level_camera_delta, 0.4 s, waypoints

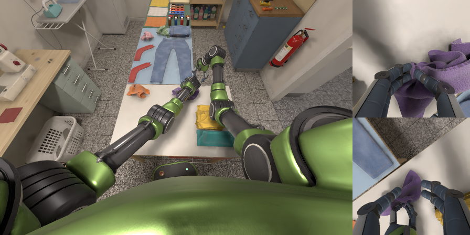R 173 661 667, 0 100 0, 85 1 -52, 40, tips 0 -29 146, 12 28 147, -12 28 147. L 68 770 569, 0 100 0, -47 0 88, 2, tips 0 13 145, 12 -7 148, -12 -6 147. Base. Head -9 63. Camera 1613, 0 89 45, 100 0 0

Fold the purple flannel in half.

R500500500500500500499t500500500i500500500m500500500 L498491498500500500498t500472484i500523486m500521488 B500500500
